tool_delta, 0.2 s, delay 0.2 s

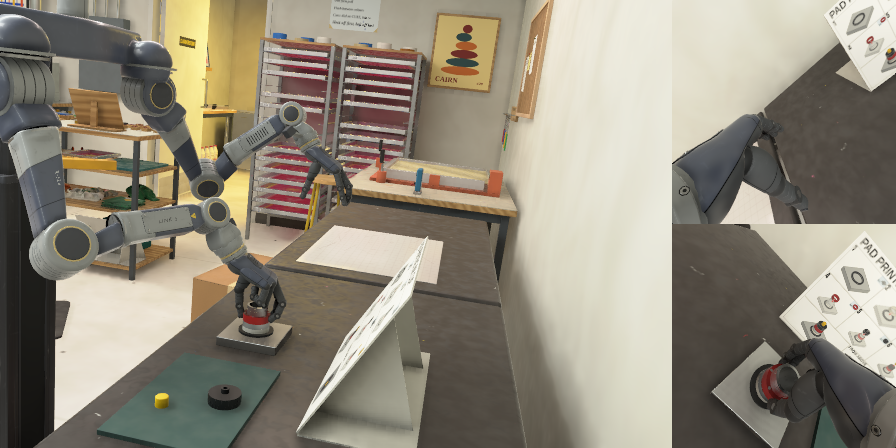R -119 485 1244, 0 100 0, 100 0 0, 50, tips 16 14 124, 24 79 125, 6 79 125, -10 43 56, -22 41 51. L -2 283 1609, 0 100 0, -96 0 27, 96, tips 15 12 123, 21 -106 124, 4 -106 125, -13 -107 122, -28 -104 102. Base. Camera 1286, 2 21 98, 99 -11 0

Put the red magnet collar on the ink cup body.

R500500501500500500505t500498500i500504500m500504500r500500500l500500500 L500500500500500500500 B500500500
